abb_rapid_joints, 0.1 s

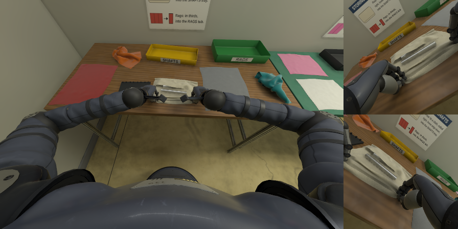R joints 61 42 -81 122 22 -77 81, 513 -93 864, 16 9 -98, 99 5 16, 0, tips 16 46 121, 21 58 126, 5 55 124, -12 52 121, -27 54 109. L joints 51 45 -70 124 21 -77 73, 510 115 864, 16 -10 -98, -98 5 -17, 0, tips 17 -48 121, 27 -55 125, 4 -53 124, -12 -51 121, -28 -52 109. Torso joints 654. Base. Head 3 58. Camera 119 4 1351, 53 3 -85, 5 -100 0
T_ROB_R: MoveAbsJ [61.2,42.1,-80.8,122.4,22.2,-77.0,80.7], vmax, fine, tool0;
T_ROB_R: g_MoveTo 0.0;
T_ROB_R: Set_thumb [15.7,46.2,121.0];
T_ROB_R: Set_index [20.9,58.3,125.5];
T_ROB_R: Set_middle [4.5,54.8,123.6];
T_ROB_R: Set_ring [-12.1,51.8,121.1];
T_ROB_R: Set_little [-27.2,53.7,109.4];
T_ROB_L: MoveAbsJ [51.4,44.7,-69.9,124.1,20.8,-76.8,73.1], vmax, fine, tool0;
T_ROB_L: g_MoveTo 0.0;
T_ROB_L: Set_thumb [17.3,-48.1,120.7];
T_ROB_L: Set_index [26.5,-55.2,125.4];
T_ROB_L: Set_middle [3.6,-53.3,123.8];
T_ROB_L: Set_ring [-12.3,-50.8,121.4];
T_ROB_L: Set_little [-28.0,-52.5,109.2];
Set_torso [654.4];
Set_base [0.0,0.0,0.0];
Set_head [3.0,58.1];

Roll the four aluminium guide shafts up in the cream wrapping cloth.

T_ROB_R: MoveAbsJ [61.7,42.2,-80.4,122.8,22.9,-77.5,80.4], vmax, fine, tool0;
T_ROB_R: Set_thumb [18.6,67.2,109.9];
T_ROB_R: Set_index [19.8,39.3,117.5];
T_ROB_R: Set_middle [4.2,50.6,121.3];
T_ROB_R: Set_ring [-12.1,52.6,121.1];
T_ROB_R: Set_little [-27.1,53.7,109.4];
T_ROB_L: MoveAbsJ [52.3,44.8,-69.8,124.3,21.7,-77.2,73.1], vmax, fine, tool0;
T_ROB_L: Set_thumb [18.4,-68.4,109.7];
T_ROB_L: Set_index [20.2,-38.0,117.6];
T_ROB_L: Set_middle [4.4,-48.7,121.3];
T_ROB_L: Set_ring [-12.3,-50.7,121.4];
T_ROB_L: Set_little [-27.9,-52.2,109.2];
